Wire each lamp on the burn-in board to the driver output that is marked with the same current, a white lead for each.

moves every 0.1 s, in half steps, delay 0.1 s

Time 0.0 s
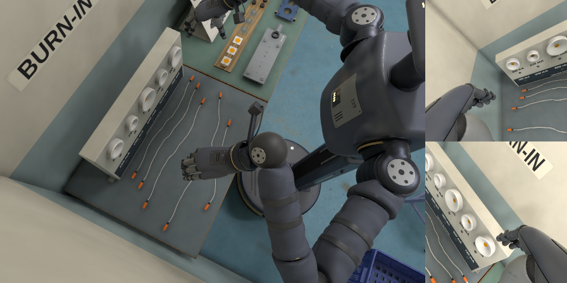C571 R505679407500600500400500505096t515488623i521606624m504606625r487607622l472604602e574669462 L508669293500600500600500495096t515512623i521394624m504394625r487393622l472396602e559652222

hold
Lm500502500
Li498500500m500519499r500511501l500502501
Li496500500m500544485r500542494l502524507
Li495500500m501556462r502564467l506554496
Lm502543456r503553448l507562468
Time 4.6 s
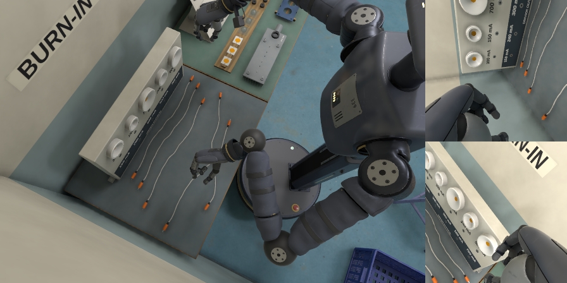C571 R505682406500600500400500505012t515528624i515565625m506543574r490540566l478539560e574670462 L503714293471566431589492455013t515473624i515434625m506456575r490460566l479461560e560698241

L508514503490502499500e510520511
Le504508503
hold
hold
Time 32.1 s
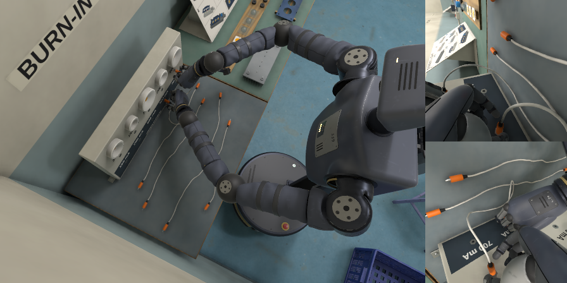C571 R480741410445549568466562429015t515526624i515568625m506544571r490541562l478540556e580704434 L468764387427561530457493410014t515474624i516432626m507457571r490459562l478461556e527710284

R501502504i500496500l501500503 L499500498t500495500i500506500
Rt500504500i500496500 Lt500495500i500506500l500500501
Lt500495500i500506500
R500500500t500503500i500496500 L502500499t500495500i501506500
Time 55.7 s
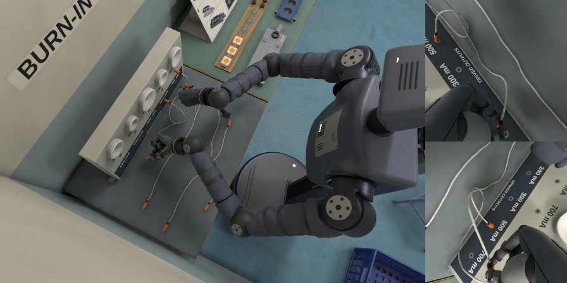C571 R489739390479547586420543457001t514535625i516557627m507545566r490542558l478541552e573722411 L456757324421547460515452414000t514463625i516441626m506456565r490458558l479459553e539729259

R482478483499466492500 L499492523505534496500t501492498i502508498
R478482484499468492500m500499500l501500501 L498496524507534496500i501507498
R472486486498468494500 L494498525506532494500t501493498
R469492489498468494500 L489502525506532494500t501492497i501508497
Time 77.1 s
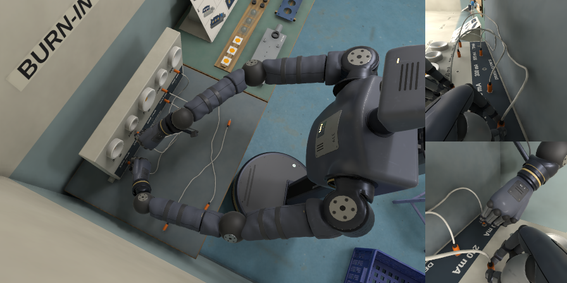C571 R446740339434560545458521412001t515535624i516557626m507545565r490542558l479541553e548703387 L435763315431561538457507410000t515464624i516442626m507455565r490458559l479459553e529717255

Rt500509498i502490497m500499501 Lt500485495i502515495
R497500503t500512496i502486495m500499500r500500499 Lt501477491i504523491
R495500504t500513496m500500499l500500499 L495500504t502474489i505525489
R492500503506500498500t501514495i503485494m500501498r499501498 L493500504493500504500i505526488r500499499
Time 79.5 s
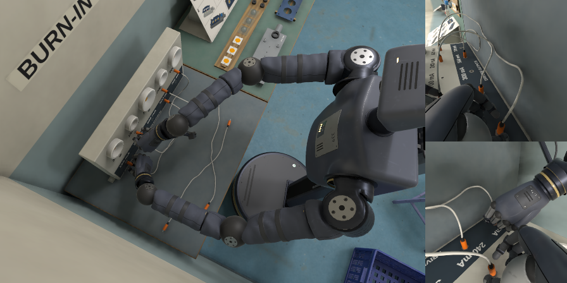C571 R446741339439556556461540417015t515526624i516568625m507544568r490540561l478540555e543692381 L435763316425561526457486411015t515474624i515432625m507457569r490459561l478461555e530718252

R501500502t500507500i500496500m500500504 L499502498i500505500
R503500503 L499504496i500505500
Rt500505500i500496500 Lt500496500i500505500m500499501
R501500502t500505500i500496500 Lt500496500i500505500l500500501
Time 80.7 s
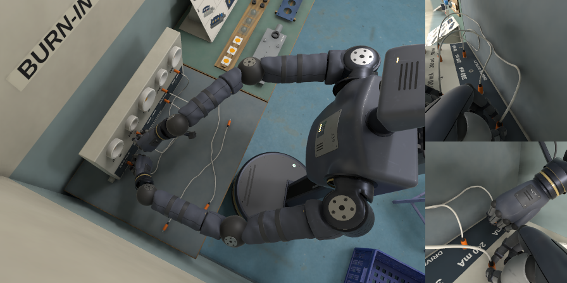C571 R446741339439556556461540417000t516537624i516559625m506544573r490540565l479539559e543692382 L435764316425561526457486411000t516464624i517443625m506456572r490460564l479461558e530718252

R492498507m500500497r500500497l501501498 L491498503m500500497
R490500508498500501500m500500497l500500498 L489498504498500501500m500500497r500500497l500500498
R491500510487500506500m500500497r500500497l500500498 L487500506485500507500m500500497r500500497l500500498
R492502513475500513500m500500497r500500497l500500498 L488500508473500513500
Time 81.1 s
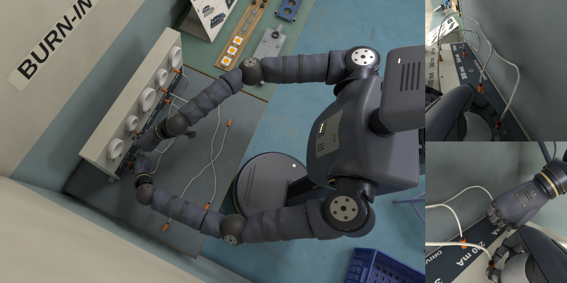C571 R445741339439557555461539417000t516539624i517559625m506544569r490540561l479540556e543692381 L435764315425561526457486411000t516463624i517443625m506456569r491460561l479460555e529717253

R492502515467500515500 L489498510468498517500t503472487m500500497r500499497l500499498
R491502516465500516500m500500497r500501497l500501498 L489498510468498517500
R491502516468500517500 L489500510468500517500m500500497l500499498
R490504514473502515500m500500497l500501498 L486500509472500516500m500499498r499499498
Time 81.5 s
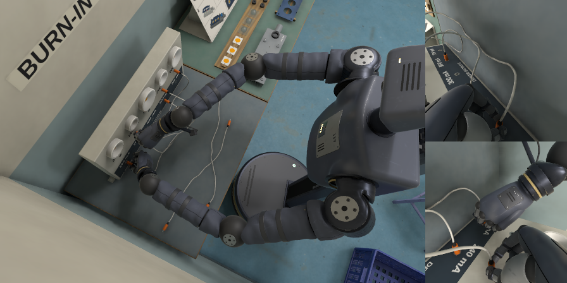C571 R445740340433561542459516410000t517539624i517559625m506544566r490540558l479540553e547697391 L434764316419558512460462417000t517463624i517443625m506456565r491459558l479459553e528715252

R487504513495502504500 L485500507495500504500
R486504509518500492500t502528487m500501498r500501499l500501499 L482496504520500491500
R484504508531500485500 L482496502532500487500
R485506505535500484500 L482498502533500487500
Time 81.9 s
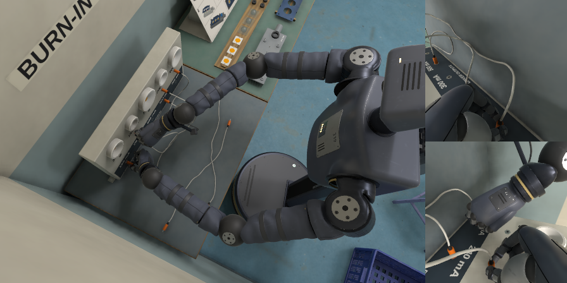C571 R445740340431561539458510410000t517539624i517559625m506544563r490541557l478541551e548699392 L434764316418557510461457419000t517463624i517443625m506455563r490458556l478459552e528715253

R487506504535500484500r499502499 L482496502535498486500
R489504506535502484500 L482496504535498486500t501472487m500500499r500498500l500499499
R489506506533502485500 L482498504533500487500
R489506506527500487500 L482498502527500491500
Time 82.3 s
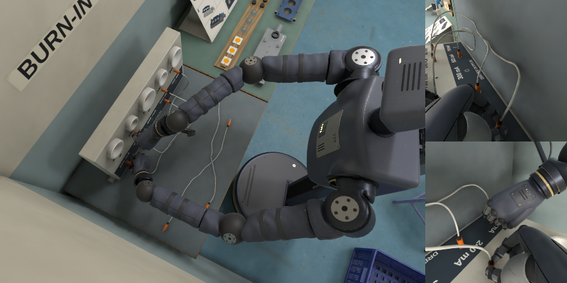C571 R444740340438557554461537416000t517539624i517559625m506545563r490543556l478542551e544692382 L434764316425562524457483411000t517463624i517443625m506455563r490458556l478459551e528716255

R491504510508500497500 L489500504506498500500
R494504513487502506500 L489498506486498509500
R494504513485502507500 L490498508485500507500
hold
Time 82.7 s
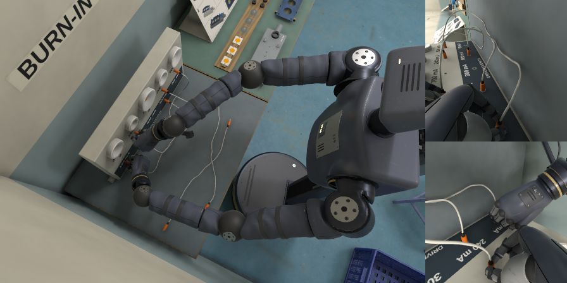C571 R444740340440556557462543418000t517538624i517558625m506545563r490543556l478542551e543691379 L433764316426561528457489410000t517463624i517443625m506455563r490457556l478458551e528716256

L491498503499498503500
hold
hold
R496502506t500522491i503479491 L494500502t500478491i503522490e497496492
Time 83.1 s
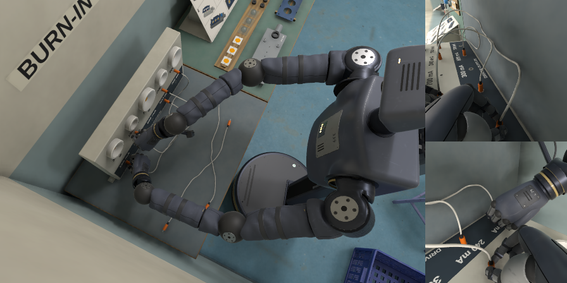C571 R444740340439557556461541417000t517538624i517558625m506545563r490543556l478542551e543692380 L433763316425561526457486411000t517463624i517443625m506455563r490457556l478458551e528716256

R499500503t500508498i501493498e497492505 L498500501t500492498i501508498
R498500501t500499500i500501500 L499500498t500501500i500499500
R500500500t500498500i499502500 Lt500502500i499498500
R504504499t500497500i499503500 L504500499t500503499i499497499
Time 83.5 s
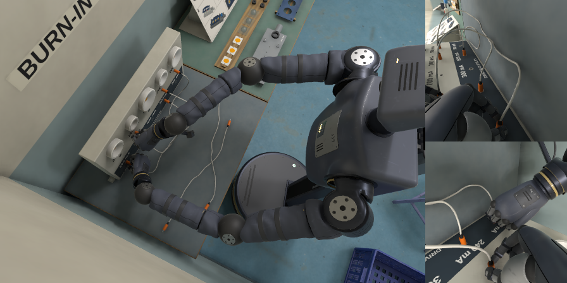C571 R444740340440556556461541417000t517537625i517559625m506545563r490543556l478542551e543691381 L433763316425561526458486410001t517464624i517442626m506455563r490457556l478458551e528716253

R505506496t500496500i500504500 L506500500t500504500i499497500
R505504496t499490500i499508500m500498503r500498504l501498503 L506500500t499509500i499492500m500501505r500502503l500502503
Rt499492500i499505500m500499504l500499503 Lt498507500i499494500m500501504r500501503l500501503
R502500499m500499509r500498507l501498505 Lm500501508r500502506l501502506
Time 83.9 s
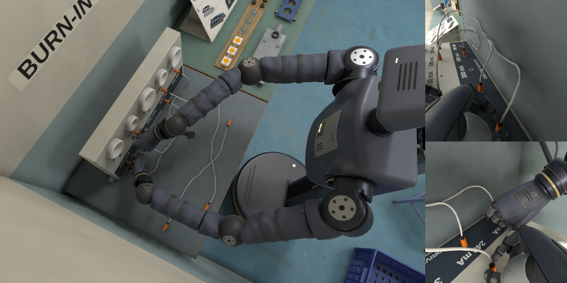C571 R445741339440556556461541417008t517532625i516564625m506545563r490543556l478541552e543691381 L434763316425561526458486410008t517469624i516437625m506455563r490457557l478458551e529717252

Rt499498500m500499507r500500504l500499503 Lt499501500m500500505r500501503l501501503
R502498499t499501500i500499500m500500507r500499506l501499505 L502498499m500500507r500502507l501502506
R510490492496500501500m500500502r500500502l500500502 L511490496502500499500t500493499i500507499m500500504r500501504l500501503
R523480488491502505500m500501502r500500502l501500502 L524480490504496499500t500499500i500501500m500500503r500501504l500500503
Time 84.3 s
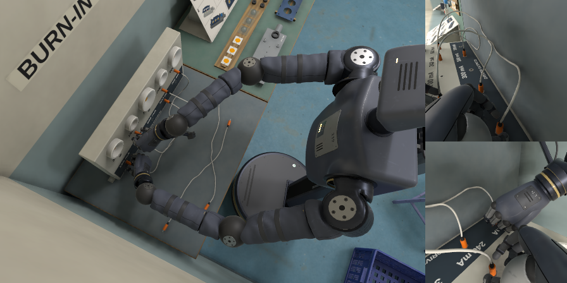C571 R445741339440556556461541417014t516526625i515567625m506543572r490541563l478539557e543691381 L434763316425561526458486410014t515474624i516433625m506456571r490459562l479461557e529717252

R544478492487510511500r500500502l501500501 L539476485506488498500t500490498i501509498m499500500r500499500l500499500
R561482500482518515500r500500502 L548478480508480499500t499503501i499497501m500500501r500500501l500500501
R572484507479520518500l500500501 L552482478508476499500
R573484509477522518500 L552482480510474499500i499495501
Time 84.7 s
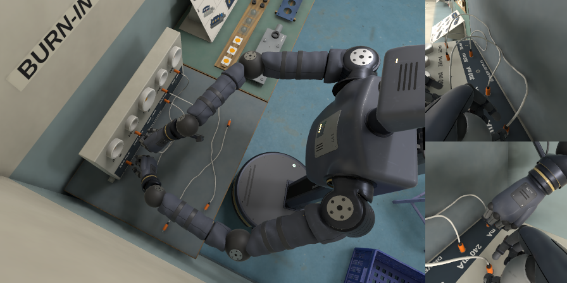C571 R454737337439557555453529417013t515528625i516567625m507544574r490541566l479539559e545694390 L442759313423561522466490407005t515467623i516439624m506457574r490459565l478461559e535721240

R573486511477522520500 L552484480512474498500
R573488511478522522500 L550486479510474499500
R573490515478524522500 L550486479511474501500
R572494520480524522500e537540528 L552486478511474501500
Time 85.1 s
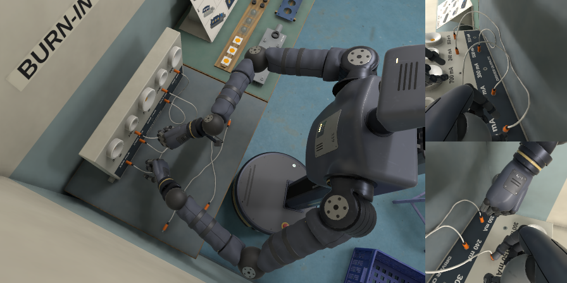C571 R470734340439558554437506423013t515528625i516567625m507544574r490541566l478539560e553703402 L453756307421560511485497401012t514473624i515434625m506457575r490460566l478461560e546725228

R570502527482526521500e537538523 L554490480511474501500
R568508534484528520500 L554492478509472501500
R567518547487530519500 L559496476507468502500
R562528559493530517500 L562498473507464502500e598562532
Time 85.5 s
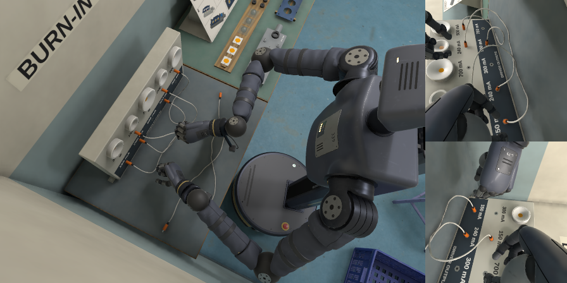C571 R486734346440556557424484437013t515528625i516567625m507544574r490541566l478539560e562712408 L465753302419559499505505400013t514473624i515434625m506457575r490460566l478461560e560733225

R557536569495532510500 L566502471504464501500e604558545
R550540574497532503500 L567506473502464499500
R547540575501532497500 L565512474500464500500
R547542575504532492500e532514519 L564516472497464499500
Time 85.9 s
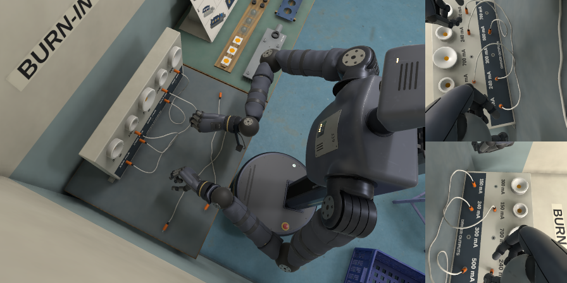C571 R499740361450555567414474457013t515528625i516567625m507544574r490541566l478539560e573720414 L479753295422559481531509405013t514473624i515434625m506457575r490460566l478461560e582744233

R545542576504534486500e527508518 L566516471495464497500e595520563
R545540576502534482500e527508518 L565516474494464496500e581508545
R545540576500532481500e530506519 L565516474496464495500e563500525
R545540576498532482500 L563516474496464495500e553496514
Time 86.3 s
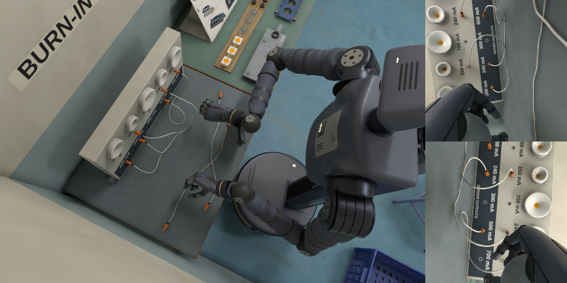C571 R510749378473557578404482480013t515528625i516567625m507544574r490541566l478539560e580723418 L494756288431560459555507417013t514473624i515434625m506457575r490460566l478461560e603749244

R541538573497530484500 L561516475497466497500e544494504
R538534568496528487500 L556514477499470496500e532494495
R533528559497524491500 L546510480499474496500e520494491
R526522544496518495500 L535508486499480498500e511494490
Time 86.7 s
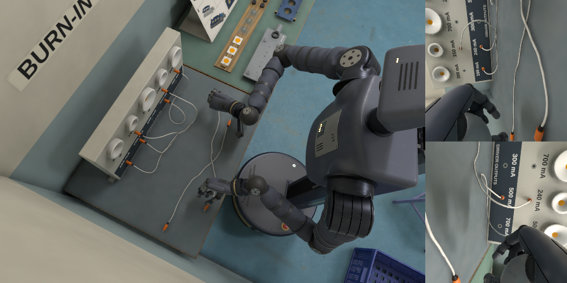C571 R520758394498561580400494502013t515528625i516567625m507544574r490541566l478539560e587723423 L508760282445561443574504433013t514473624i515434625m506457575r490460566l478461560e613747245

R514512523 L520506491500488500500e506498494
R504504507
R500500500
hold
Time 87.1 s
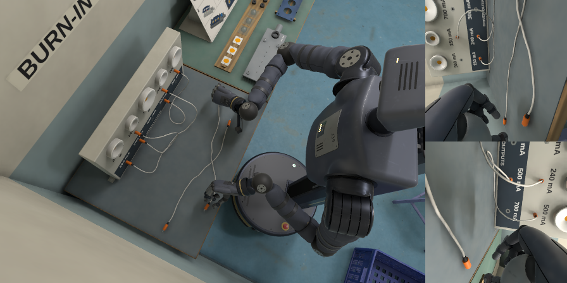C571 R524761400506562578401497510013t515528625i516567625m507544574r490541566l478539560e591723426 L513761279451561438581504441013t514473624i515434625m506457575r490460566l478461560e614747243

R500504500 L498504501
R501522502500502500500 L497524499e492498488
R500542506 L494544496499498498500e493498485
R498550507502502499500 L494552494499496498500e498498494
R500548506 L494548496
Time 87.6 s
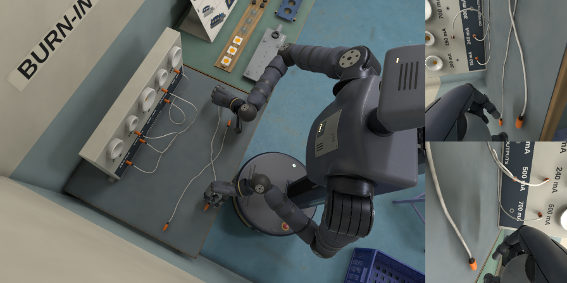C571 R524766401507562578401497511013t515528625i516567625m507544574r490541566l478539560e592724425 L513766279452561437581503441013t514473624i515434625m506457575r490460566l478461560e613747242

R501536504 L497538499
R501524502 L499526498
R501512502
L500506500
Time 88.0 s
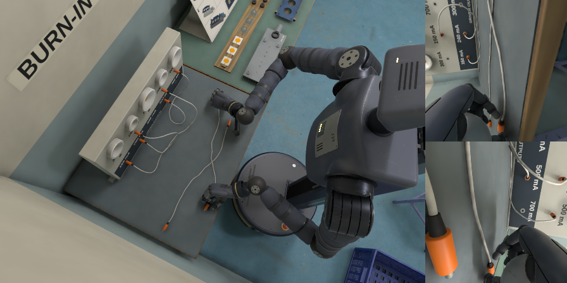C571 R524774402507561579401497512013t514528624i516567625m507544574r490541566l478539560e593727423 L512774278453561437582503442012t514473624i515434625m506457575r490460566l478461560e614746242

R500504500 L500504500t502500500
Rt503499500 Lt503500500
Rt503504500i500497500 L500504500502500499500t503496500i501504500
Rt502505500i500496500 Lt502495500
Li500505500
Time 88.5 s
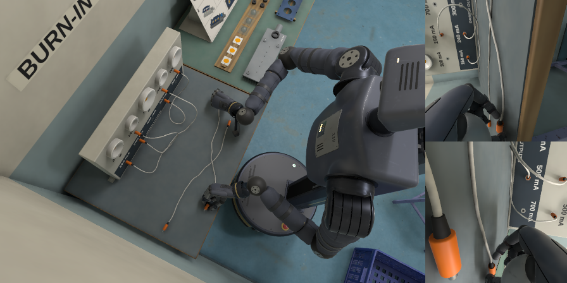C571 R524774402507561579401496512013t513528624i515567625m507544574r490541566l478539560e593727423 L512774278453562437582503442012t513472624i515434625m506457575r490460566l478461560e614746242

R501502502t502506500i500495500 Lt502495500i501506500
Rt502506500i500495500 Lt502495500i501507500
R500502500i501495500 Li501508499
Rt502506500i501493500 Lt502495500i501509499
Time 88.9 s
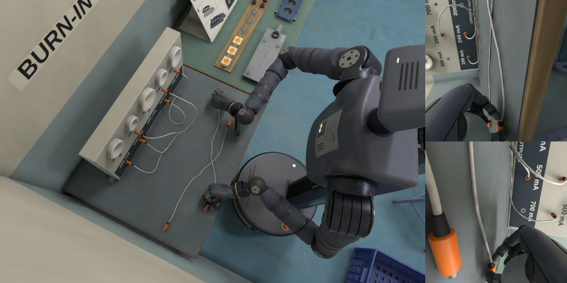C571 R524774402507561579401496512006t513533625i515563626m507544574r490541566l478539560e593727423 L512774278453562437582504442006t513468624i515436626m506457574r490460566l478461560e614746242

Rt502506500i501493500 Lt501495500i501510499
Ri501492499
Rt501502499 Lt501499500i501510499
Rt502507498i502490497m500500499r500500499l501500499 Lt502495498i502510497m500500499r500500499l501500499
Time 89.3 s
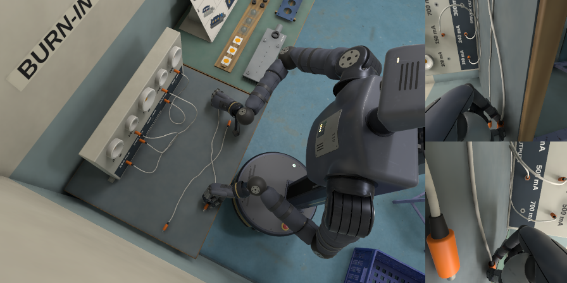C571 R524774402507561579401496512000t514537625i515561627m507544574r490541566l478539560e593727423 L512774278453562437582504442001t514464625i515440627m506457574r490460566l478461560e614746242

Rt502512496i502485495m500500497r500500497l501500497 Lt502490496i502515494m500500497r500500497l501500497
Rt502515495i503483494 Lt503485495i503516494
Rm500500497r500500497 Lm500500497r500500497
Ri503483494m500500497r500500497l501500497 L501506497t502485496i503518494m500500497r500500497l501499497
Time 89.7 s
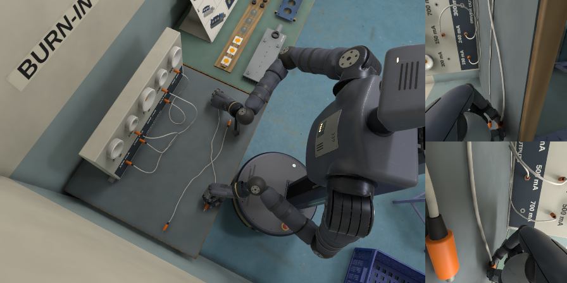C571 R524774402507561579401496512000t514538625i515559626m507544572r490541564l479539557e593727423 L512774278453562437582504442000t514464624i516442627m506457572r490460564l479461558e614746242

Rm500500497 Lm500500497r500500497
Rm500500497r500500497
Rm500500497r500500497l500500498 Lm500500497r500500497l500500498
hold
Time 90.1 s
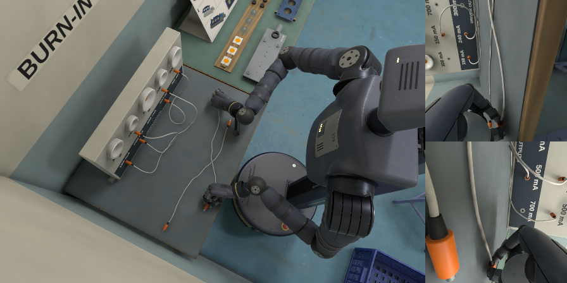C571 R524774402507561579401496512000t514538625i515559626m507544568r490540561l479539555e593727423 L512774278453562437582504442000t514463625i516442627m507457569r490460561l479460555e614746242

Rm500500497r500501497l500500498
R502502499 L501504497m500500497r500499498l500499498
R501492497 L500492500
R497482492499498496500m500501498r500501498l500501499 L497478505497502497500
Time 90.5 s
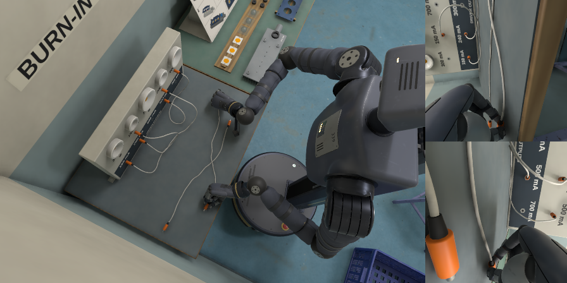C571 R524774402507561579401496512000t514538625i516559626m507544565r490541557l479539552e593727423 L512774278453562437582504442000t514463625i516442627m507456566r490460558l479460553e614746242

R486476484500492494500t502512496i502486495m500501498 L483466512493510498500t502487496i503515495m500499498r499499499l500499499
R477476476501486491500t502508498i502490497r500501499 L470462518490518497500t502491497i502511496
R466478469502480489500t502507498i502491497m500500501r500501500l500501500 L459462522486526496500t502493498i502510497m500499500r499498500
R460480463504476486500m500499502r500500501l500501501 L450460526484530497500t502492497m500500501l500500501
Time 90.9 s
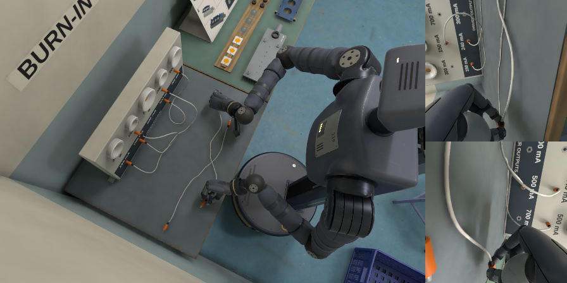C571 R521769398504561579400502504000t514537625i516559626m507545563r490542556l478540551e590725423 L507767281448559438576498435000t514464625i516443627m507455563r490459557l478459551e609747241

R457482460505472484500r500500502 L446460529484530495500t501490497m500500502r500499501
R454482457505470484500t501509497 L446458529484532495500t501488496i501511496m500500501
R454480457505470484500e458480487 L446456527484534495500t501487496i501513496r500500499
R454478457506468485500e458476487 L446456529484532495500t502486495i502514495m500500499l500500499
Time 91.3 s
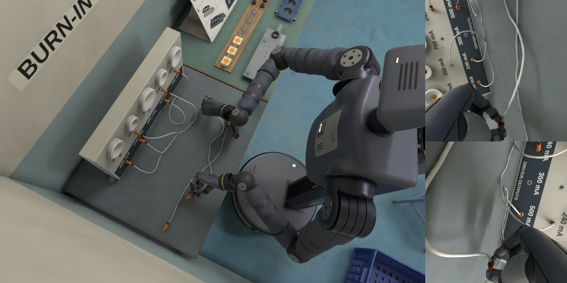C571 R510765389494557582402514483000t514537625i517559626m507544565r490542558l478541552e583723420 L495757288436553445558486420000t514464625i516443627m507455565r490457558l478459552e592747238

R454478457506468487500i500492498m500500501l501499501e462480488 L446458529484532495500t502485495i502515495m500500498
R454482458504470488500i500491497e465482484 L446458527484534495500t503484495i503516494r500499499
R452480459503470490500t501510497i501489497e468480486 L446458527484532495500
R452480459504470492500t501508498i502490497 L444456527484532495500
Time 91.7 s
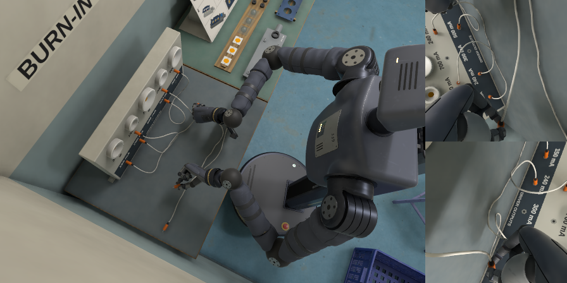C571 R500760379481555581411525462000t514537625i516559626m507544566r490542558l479540553e574719417 L483748294425549455536473411000t514464625i516443627m507455563r490457557l478459551e572743235

R453484461504470492500t501510497i502489496m500500499r499500499l500501499 L444458527484532495500r500500499
R452486464503468495500t502511497i502487496m500500498 L444462527484532495500
R449488467499468498500t502513496i502487496r500501498l500501498 L443466530484534495500
R448492471499470498500t502514495i502485495m500501498r500501498 L443472530484534495500
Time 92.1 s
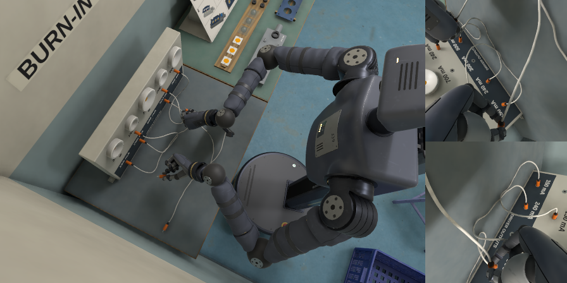C571 R488757371465554576424530443000t514537625i516558626m507544565r490542558l478541552e567714414 L470739301418547468512460409000t515464625i516443627m507455563r490457556l478459551e554735236

R447494474499470496500t502516494i503484494 L440478529484532495500
R443496475497468497500t502516495 L438484529484532495500
R442500479497468499500 L437492532484534495500
R444502483497470499500 L437498532486532496500
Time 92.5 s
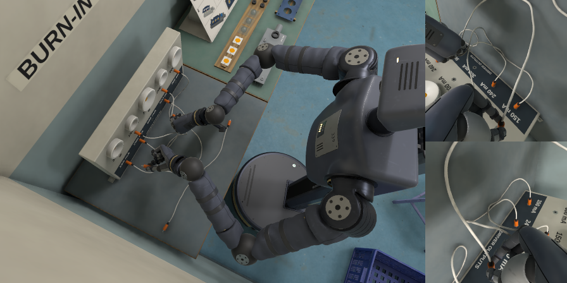C571 R475756364449556566440531427000t514537625i517558626m507545563r490543556l478542551e563710412 L456735308413547483488448415000t515464625i516443627m507455563r490457556l478459551e540724239

R449504488497474497500 L440500529486528496500
R456504489497478497500 L448502526486526496500
R465504491497482497500t502512496i501488496 L460504520490522497500
R473502494499486498500t501508497i500492497 L471504514493516498500t502487496i502514496
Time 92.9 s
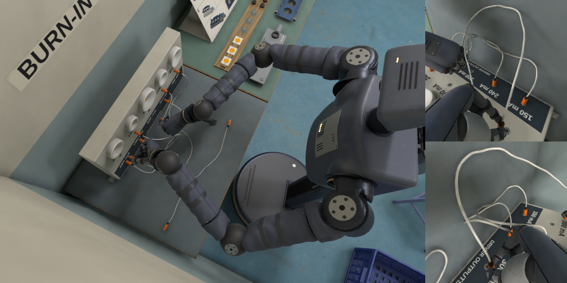C571 R464757361439558554455531416000t514537625i517558626m507545563r490543556l478542551e559706410 L443735315413549496470440426000t515464625i516443627m507455563r490457556l478459551e530716246

R486500496m500499501r500500501l500500501 L485500507t502488496i502513496
Rm500499502r500499502 L497498503t502492498i501509498
Rt501509498l500499502 Lt501491498i500509497m500500501r500500501l501500501
Lm500500502r500501502
